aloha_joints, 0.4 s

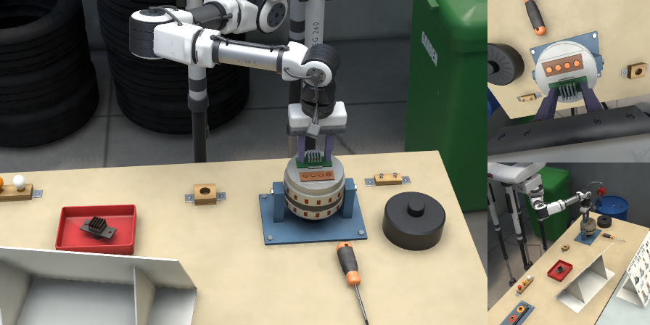R joints 50 105 -81 116 107 -91 -112, 659 76 167, 1 0 -100, -1 -100 0, 44. Torso joints 652. Base. Camera 1876 -158 1261, -74 5 -67, 8 100 0
[0.875, 1.826, -1.406, 2.030, 1.866, -1.596, -1.956, 0.40, 0.652, 0.000, 0.000, 0.000]

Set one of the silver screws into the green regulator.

[0.815, 1.916, -1.352, 2.006, 1.972, -1.612, -1.632, 0.20, 0.651, 0.000, 0.000, 0.000]
